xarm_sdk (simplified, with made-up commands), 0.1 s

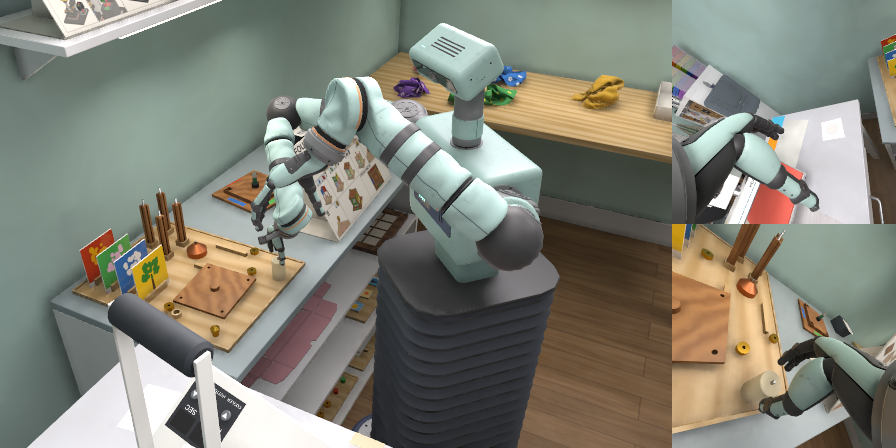R 393 -220 84, 0 0 -100, 9 -100 0, 50, tips 13 8 105, 20 70 106, 6 71 105. L 471 262 511, 0 0 -100, -100 0 0, 81, tips 13 10 103, 18 -89 104, 3 -90 105. Base. Camera 658 1058 1036, -26 -79 -55, -95 31 0
right.set_servo_cartesian([393.4, -220.2, 84.2, 179.9, 0.3, 4.9])
right.set_gripper_position(524)
right.move_thumb(12.6, 8.0, 104.6)
right.move_index(20.2, 70.0, 105.7)
right.move_middle(5.7, 70.7, 105.1)
left.set_servo_cartesian([470.5, 261.7, 511.3, -179.9, -0.1, -90.0])
left.set_gripper_position(850)
left.move_thumb(12.7, 10.3, 103.3)
left.move_index(17.8, -89.0, 104.3)
left.move_middle(3.4, -89.5, 105.2)
base.move(0.0, 0.0, 0.0)

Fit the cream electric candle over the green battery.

right.set_servo_cartesian([393.6, -220.9, 66.8, 179.9, 0.2, 5.1])
right.move_index(20.2, 70.2, 105.7)
right.move_middle(5.6, 70.8, 105.1)
left.set_servo_cartesian([470.7, 261.5, 511.3, -179.9, -0.2, -90.0])
